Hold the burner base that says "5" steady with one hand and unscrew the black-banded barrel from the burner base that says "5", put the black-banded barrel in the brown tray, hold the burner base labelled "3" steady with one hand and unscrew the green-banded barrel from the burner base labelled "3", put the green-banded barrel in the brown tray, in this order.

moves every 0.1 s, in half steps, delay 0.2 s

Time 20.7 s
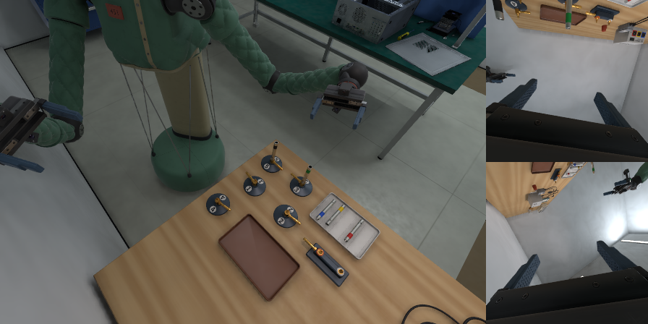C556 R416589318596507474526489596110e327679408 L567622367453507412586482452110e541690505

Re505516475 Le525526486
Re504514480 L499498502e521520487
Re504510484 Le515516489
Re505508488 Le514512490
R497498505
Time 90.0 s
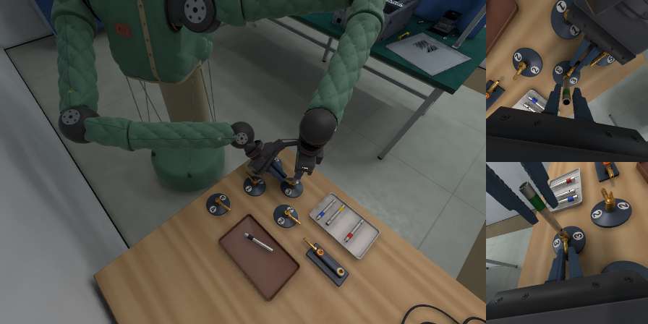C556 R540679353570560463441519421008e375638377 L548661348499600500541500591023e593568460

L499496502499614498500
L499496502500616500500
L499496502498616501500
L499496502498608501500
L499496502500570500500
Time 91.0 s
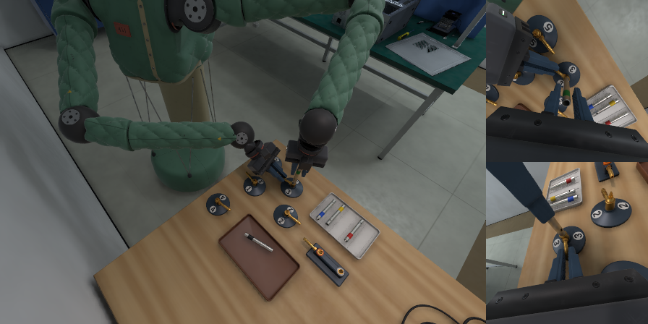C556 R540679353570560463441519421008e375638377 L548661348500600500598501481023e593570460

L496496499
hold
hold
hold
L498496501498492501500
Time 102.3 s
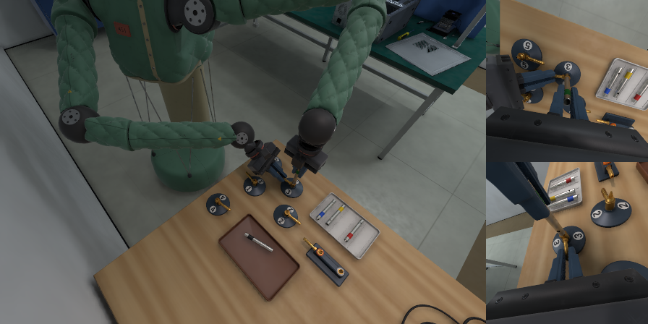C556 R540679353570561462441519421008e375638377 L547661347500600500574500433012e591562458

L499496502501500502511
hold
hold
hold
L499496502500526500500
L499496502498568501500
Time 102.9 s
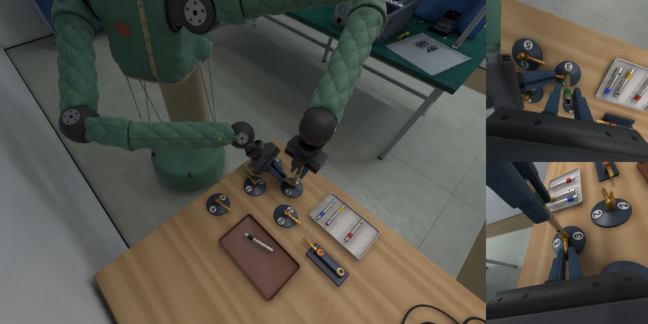C556 R540679353570561462441519421008e375638377 L547661347500600501574501433023e591562458

L499496502498600501500
L499494502500614500500
L499494502499616498500
L499496502500616500500
L499496502500616500500
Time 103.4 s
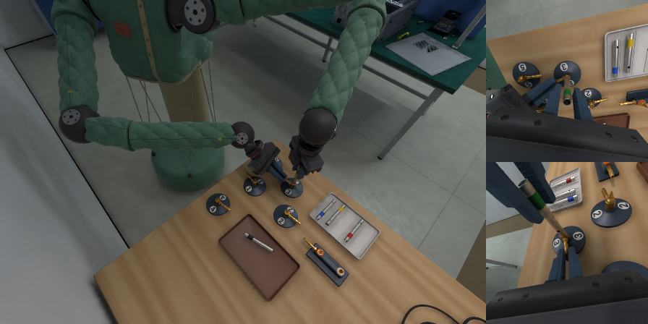C556 R540679353570561463441519421008e375638377 L547661347500600501512501401023e592563458

L499496502500616500500
L499496502500614500500
L497496503500618500500
L499496502500616500500
L499496502500614500500
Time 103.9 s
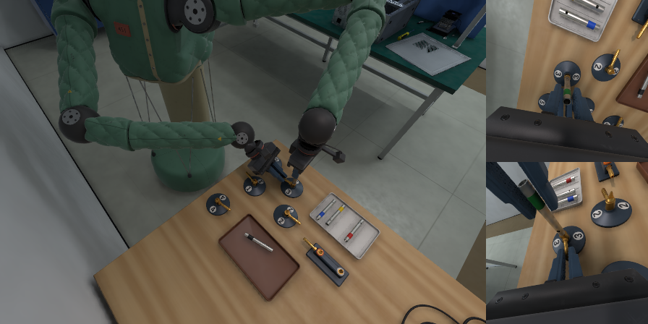C556 R540679353570561463441519421008e375638377 L547661347500600500421501438023e592565459

L499496502500616500500
L498496501500614500500
L498496501500614500500
L499496502500614500500
L499496504500616500500
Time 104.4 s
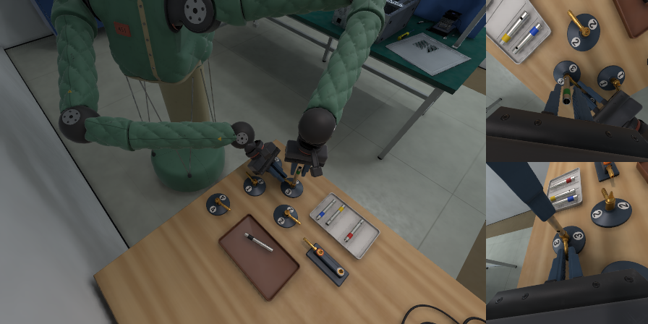C556 R540679353570561463441519421008e375638377 L547661347500600500406500534023e593567459

L499496502498616501500
L499496502498616501500
L499496502500616500500
L499496502500614500500
L499496502500614500500
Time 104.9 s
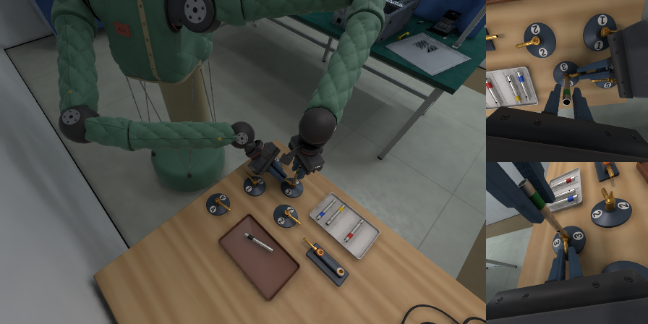C556 R540679353570561462441519421008e375638377 L547661347500600499472500596023e593567460

L499496502500616500500
L499496502500614500500
L499496502498614501500
L497496503498616501500
L497496503500614500500
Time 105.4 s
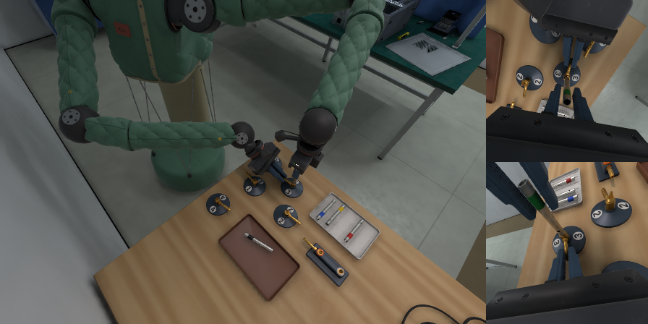C556 R540679353570561463441519421008e375638377 L547661347499600501566500575023e593569460

L499496502500614500500
L499496502500590500500
L499496502498546501500
hold
hold
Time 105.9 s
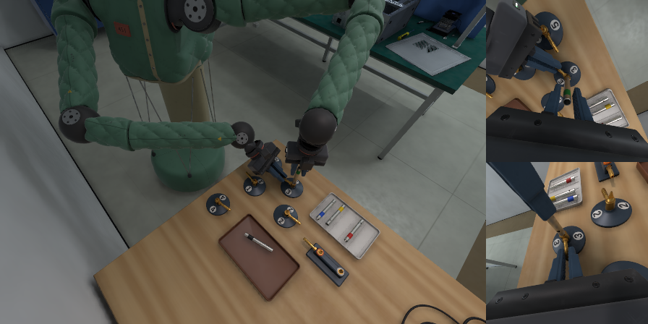C556 R540679353570561463441519421008e375638377 L547661347500600501599500487023e594570460

hold
L498496501500500500477
hold
L499496502
hold
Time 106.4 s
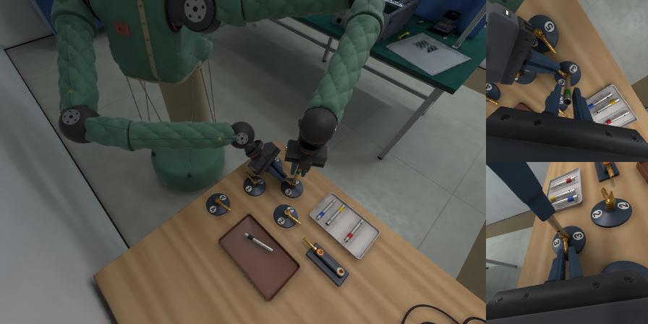C556 R540679353570561462441519421008e375638377 L547661347499600500598501481013e593570460

L499496502500474500500
L497496503500432500500
L497496503500398500500
L499496502500386500500
L499496502500384500500
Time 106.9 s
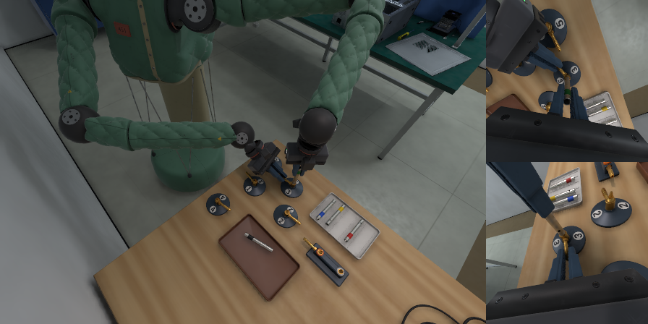C556 R540679353570561462441519421008e375638377 L547661347500600500598500521012e593569460

L499496502500384500500
L499496502500382500500
L499496502500384500500
L499496502500386500500e503520491
L499496502500386500500
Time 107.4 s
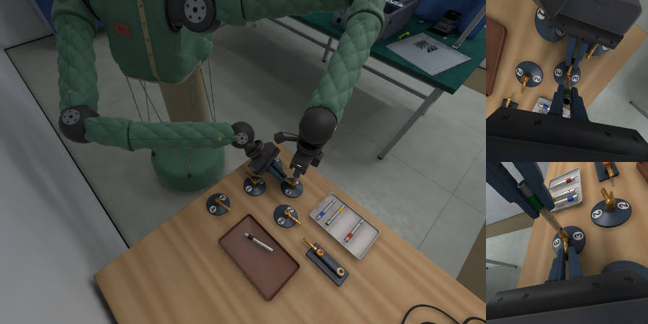C556 R540679353570561463441519421008e375638377 L547661347500600500532500595012e593568460

L499496502500386500500
L499496502500386500500
L497496503500382500500
L499496502500382500500
L499496502500384500500
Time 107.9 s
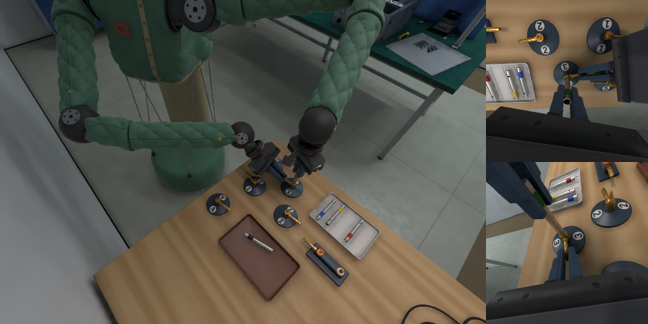C556 R540679353570561463441519421008e375638377 L547661347500600500445500584012e593568460

L499496502500384500500
L499496502500386500500
L499496502500384500500
L499496502500382500500
L497496503500386500500
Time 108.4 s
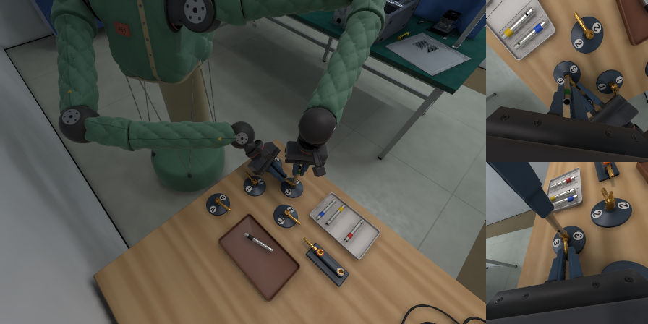C556 R540679353570561463441519421008e375638377 L547660347500600500400500496012e593566460

L497496503500384500500
L497496503500386500500
L499496502500386500500
L499496502500384500500
L499496502500382500500
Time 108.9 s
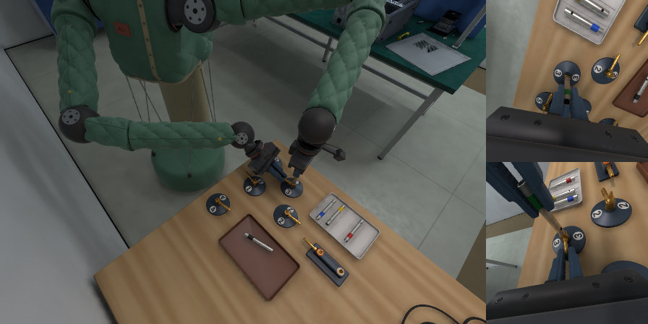C556 R540679353570561463441519421008e375638377 L547660347501600500460500408012e592564459

L499496502500386500500
L499496502500386500500
L497496503500386500500
L497496503500410500500
L499496502500452500500
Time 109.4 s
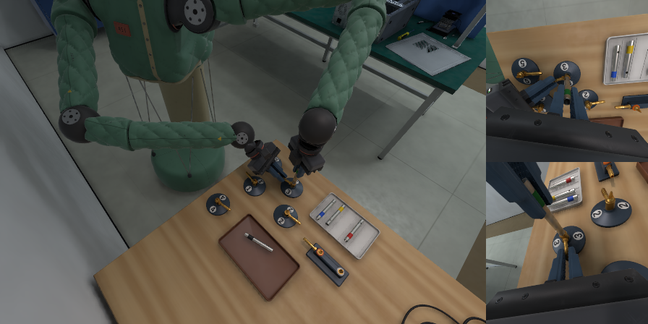C556 R540679353570561463441519421008e375638377 L547660347500600500558500419012e591562458

hold
hold
hold
L497496503500500500511
hold
hold
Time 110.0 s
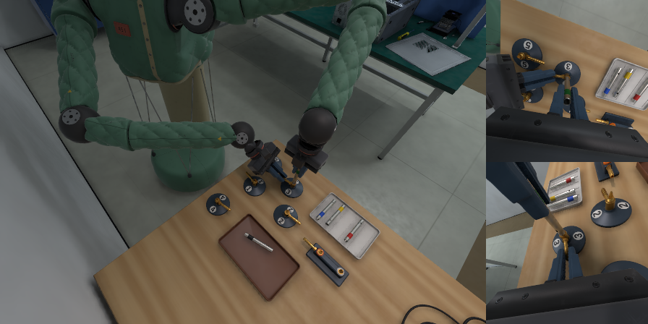C556 R540679353570561462441519421008e375638377 L547660347500600500574500433015e591562458

hold
L499496502500526500500
L499496502500568500500
L499496502500602500500
L501494502500614500500
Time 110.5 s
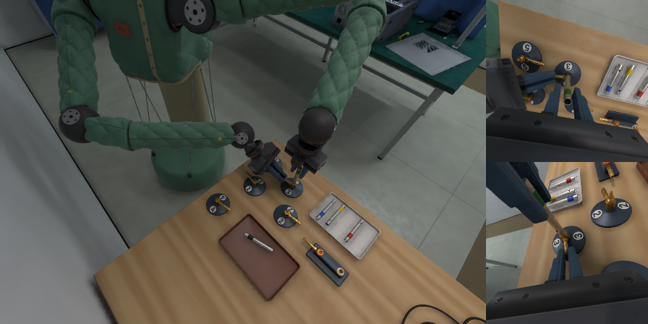C556 R540679353570561463441519421008e375638377 L547660347500600501565500424023e591562458

L499494502500616500500
L499496502500614500500
L499498502500614500500
L499496502500616500500
L499496502500614500500
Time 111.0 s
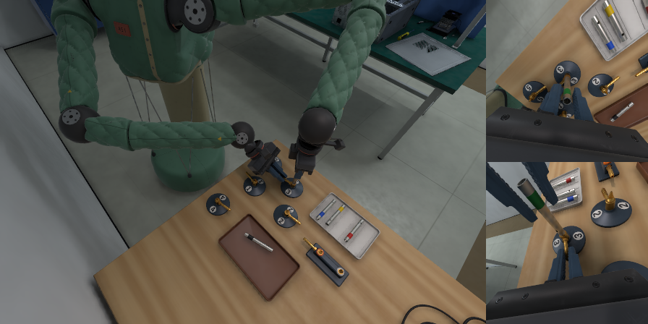C556 R540679353570561463441519421008e375638377 L547660347501600500471501404023e592564459

L499496502500614500500
L499496502500616500500
L499496502500618500500
L499496502500614500500
L499496502500614500500
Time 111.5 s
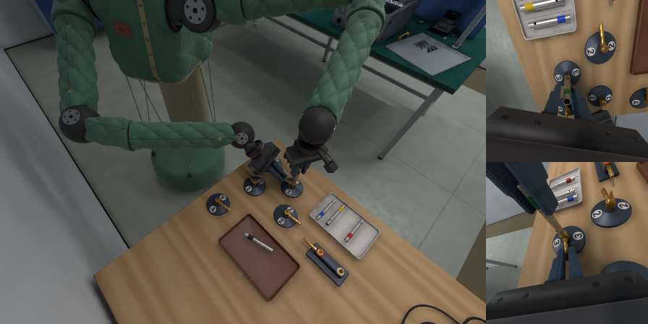C556 R540679353570561463441519421008e375638377 L547660347501600500403500475023e592565459

L499496502500616500500
L499496502500616500500
L499496502500614500500
L499496502500616500500
L498496501500616500500
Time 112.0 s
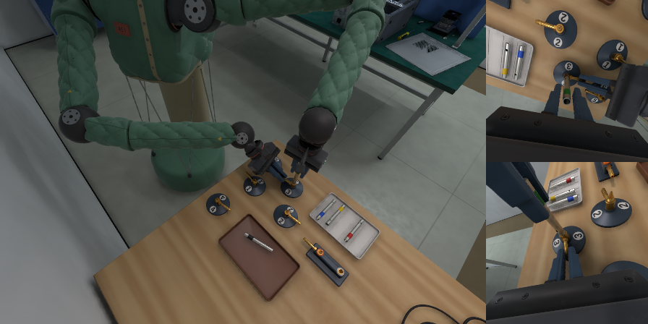C556 R540679353570561463441519421008e375638377 L547660347500600500428500569023e593566460

L498496501500614500500
L497496503498614501500
L497496505498614501500
L499496504500616500500
L499496502500616500500
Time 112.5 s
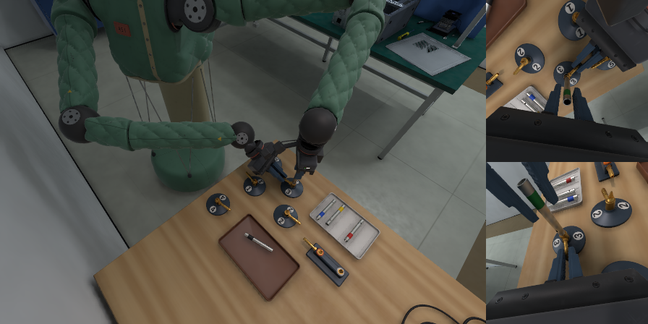C556 R540679353570561463441519421008e375638377 L547660347499600500521500598023e593568460

L498496501500616500500
L499496502498614501500
L499496502498616501500
L499496502500614500500
L499496502500590500500
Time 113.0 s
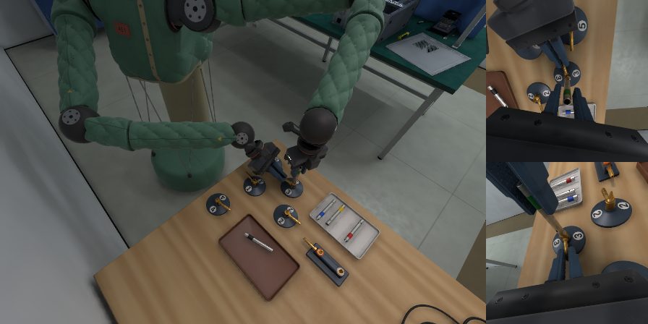C556 R540679353570561463441519421008e375638377 L547660347499600500597501522023e593569460

L499496502500548500500
hold
hold
hold
L498496501498500501477
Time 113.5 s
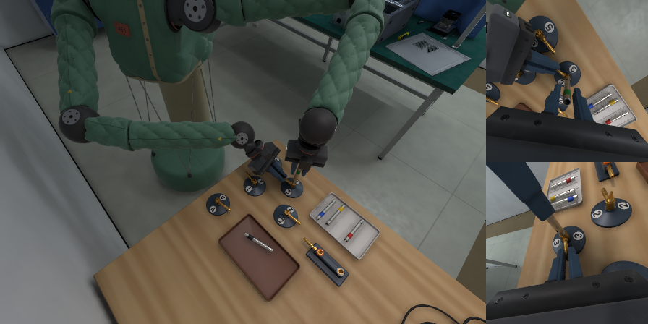C556 R540679353570561463441519421008e375638377 L547660347500600501598501481023e594570460

hold
hold
hold
L497496503500476500500
L497496503500432500500
L499496502500398500500
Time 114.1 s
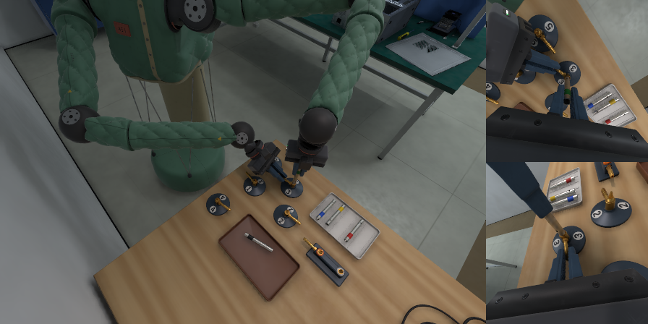C556 R540679353570561463441519421008e375638377 L547660347500600500598500483012e594570460

L499496502500386500500
L499496502500384500500
L499496502500386500500e501516489
L499496502500384500500
L499496502500386500500
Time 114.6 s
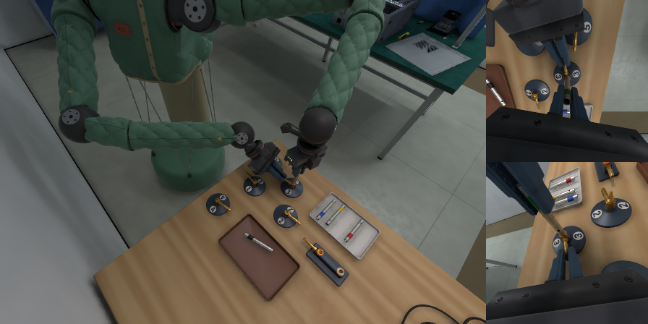C556 R540679353570561463441519421008e375638377 L547660347500600500581500558012e593568460

L499496502500384500500
L499496502500382500500
L499496502500382500500
L499496502500386500500
L499496502500384500500
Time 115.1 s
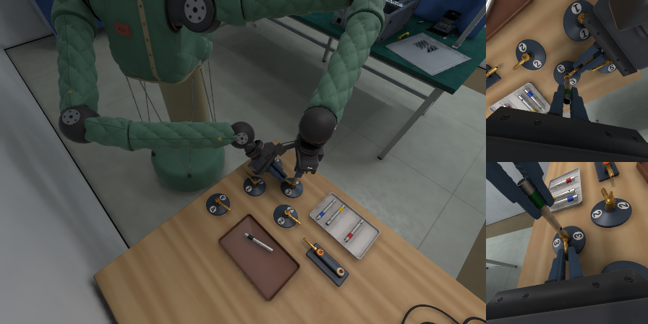C556 R540679353570561463441519421008e375638377 L547660347500600500482500598012e593567460

L499496502500382500500
L499496502500384500500
L499496502500384500500
L497496503500384500500
L497496503500384500500
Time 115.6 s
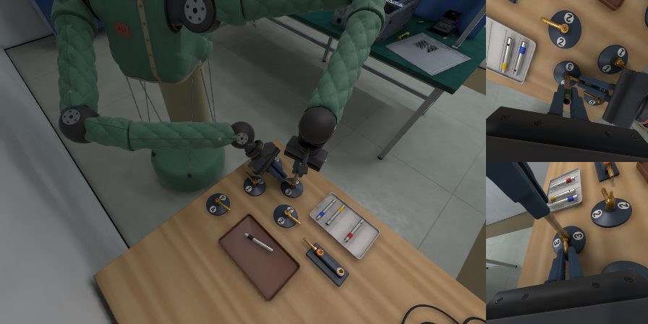C556 R540679353570561463441519421008e375638377 L547660347500600500407500537012e592566460

L497496503500386500500
L499496502500384500500
L499496502500386500500
L499494502500382500500
L499494502500384500500e504518493
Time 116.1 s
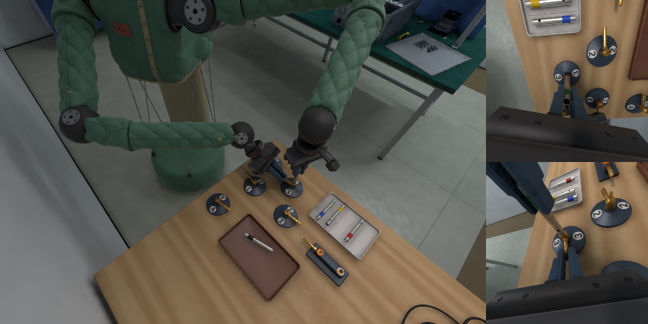C556 R540679353570561463441519421008e375639377 L547660347501600500414500448012e592564459

L499494502500386500500
L499496502500384500500
L497496503500386500500
L497494503500386500500
L497494503500384500500
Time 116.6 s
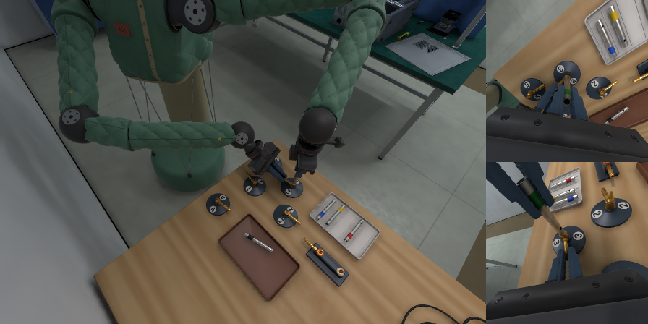C556 R540679353570561463441519421008e375638377 L547660347500600500501500400012e592564459

L499494502500410500500
L499492502500454500500
L499492502500486500500
hold
hold
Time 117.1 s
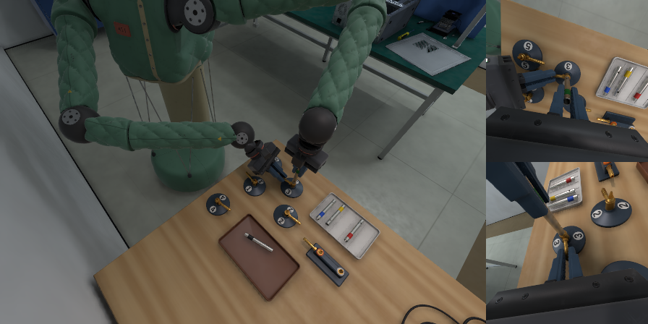C556 R540679353570561463441519421008e375638377 L547660347500600501574500432012e591561458

hold
L499496502500500500513
hold
hold
hold
L499496502497502503500
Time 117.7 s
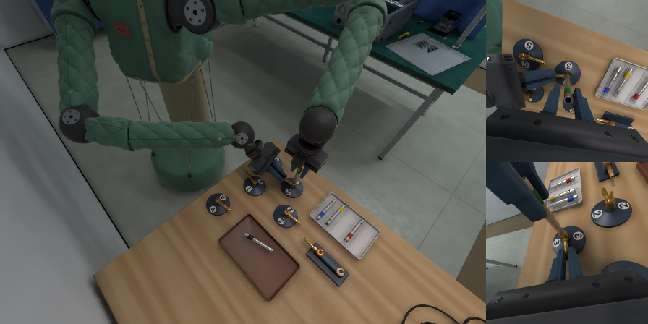C556 R540679353570561463441519421008e375638377 L547659347500600501574501432025e591561458

L499496502494502508500
L499498502490506514500
L499500502485510521500
L499500502483512526500
L499500502479512527500
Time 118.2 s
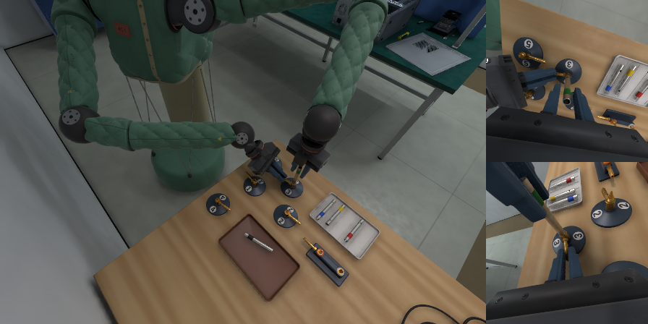C556 R540679353570561463441519421008e375638377 L547660347491599495571503429025e591559463

L499500502479510527500
L499500502478510525500
L498498501477510526500
L498498501477510526500
L501498502477510526500
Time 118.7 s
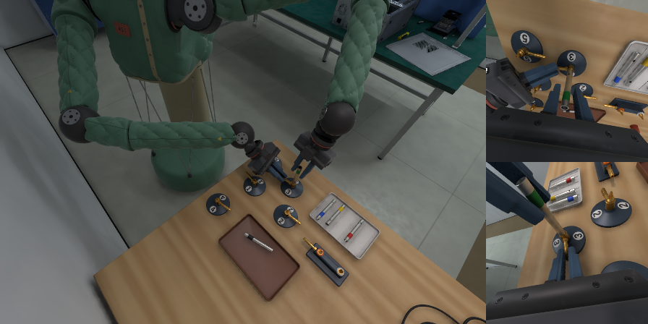C556 R540679353570561463441519421008e375638377 L547661347467592479562504422025e592558473

L501498502476510524500
L501498502479508521500
L499498502484506515500
L499496502488504510500
hold
